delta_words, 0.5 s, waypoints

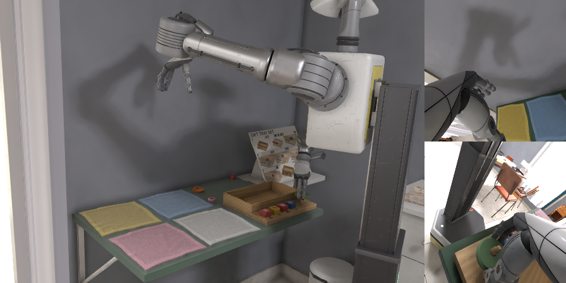R 432 602 1700, 0 100 0, -34 0 -94, 59, tips 12 12 134, 26 87 135, 7 87 135, -11 47 60. L -129 141 1545, 0 100 0, 87 0 -49, 104, tips 9 10 133, 25 -112 135, 6 -113 135, -11 -113 131. Base. Camera 669, 1 22 98, 100 -4 0

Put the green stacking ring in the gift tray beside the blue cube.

R down 13 tipaway 0 close 14t501522498i499488499m500489498r500499500 L right 0 B500500500
